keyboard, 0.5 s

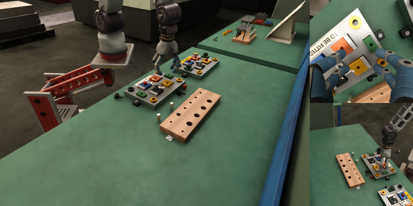R 62 414 806, 2 100 6, 95 -3 32, 57, tips 18 -38 146, 18 35 147, -18 33 146, -18 -34 146. Base. Camera 503, 1 61 79, 100 -2 0

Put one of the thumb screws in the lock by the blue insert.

> a33 r4 s20 i5 e53 z20 thumb 0 -5 0 index 0 6 0 middle 0 6 0 ring 0 -6 0
